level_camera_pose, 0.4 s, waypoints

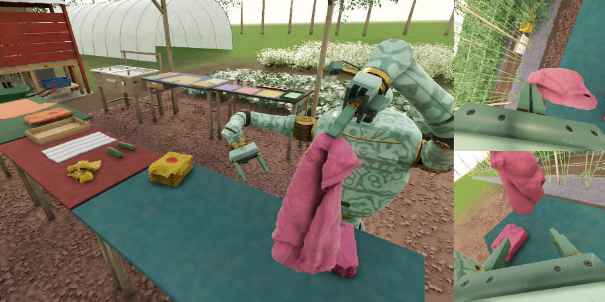R 97 505 740, 40 48 -78, -92 20 -34, 80. L 220 208 455, -64 61 -46, 30 76 58, 2. Base. Camera 786, -1 48 88, 100 2 0
R524626435540548422408520466080 L555552364436561454530576558002 B500500500

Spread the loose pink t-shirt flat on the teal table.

R525626435540548422408520466080 L560552359436561454530576558000 B493477498
